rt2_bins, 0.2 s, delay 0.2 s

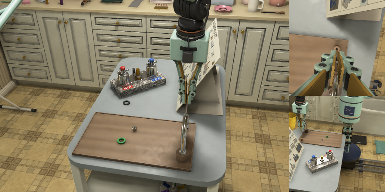R 756 -394 153, 1 -1 -100, -1 -100 1, 4. Base. Camera -140 -466 765, 80 21 -56, 23 -97 -3

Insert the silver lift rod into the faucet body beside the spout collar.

0 152 151 144 128 128 128 255 128 128 128
